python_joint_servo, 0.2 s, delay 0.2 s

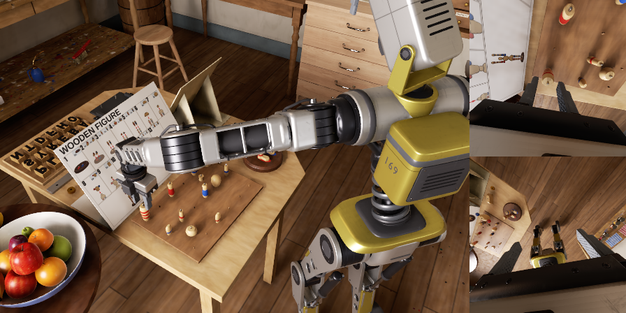R joints 151 18 -121 79 -34 98 -131, 392 -94 546, 0 0 -100, 0 -100 0, 110. L joints 58 97 -94 77 -76 56 -72, 247 639 93, 0 0 -100, -74 -68 0, 37. Torso joints 456. Base. Camera -551 577 983, 70 -20 -68, -27 -96 0
right.servo_j([2.641, 0.318, -2.112, 1.387, -0.592, 1.711, -2.291])
right.gripper.move(0.110)
left.servo_j([1.007, 1.693, -1.638, 1.336, -1.329, 0.981, -1.261])
left.gripper.move(0.037)
torso.move(0.456)
base.move(0.000, 0.000, 0.000)

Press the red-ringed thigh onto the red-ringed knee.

left.servo_j([0.948, 1.605, -1.703, 1.251, -1.259, 0.869, -1.298])
